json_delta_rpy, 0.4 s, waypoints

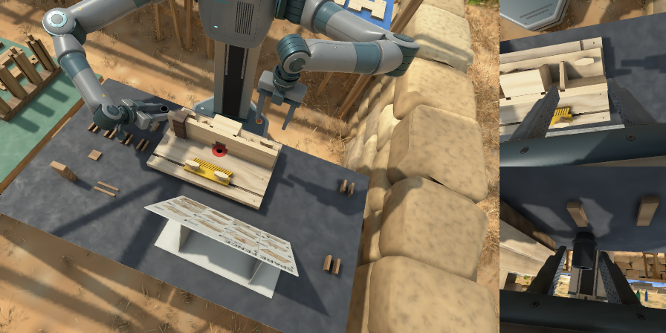R 441 -204 839, -71 41 -57, -50 -87 0, 54. L 545 219 1060, -1 0 -100, 19 98 0, 80. Base. Camera 1116 159 1748, -49 3 -87, -18 98 13

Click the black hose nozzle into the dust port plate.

{"right": {"position": {"x": -0.3, "y": -0.7, "z": 0.1}, "grip": 0.12}, "left": {"position": {"x": 0.0, "y": -0.1, "z": 0.0}}}
